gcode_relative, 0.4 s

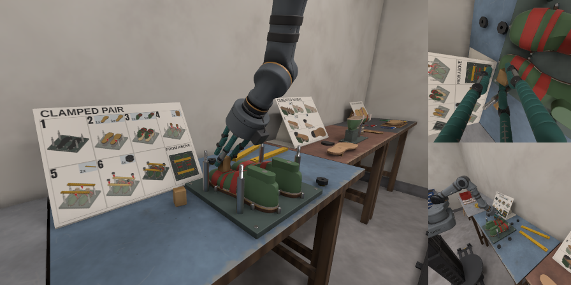R 603 -36 102, 60 0 -80, -40 -86 -30, 36. Base. Camera 149 352 311, 76 -60 -26, -62 -79 0

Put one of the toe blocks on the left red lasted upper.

G91 G1 X-0.7 Y0.2 Z-0.6 A0.4 B-0.3 C0.1 S60.8
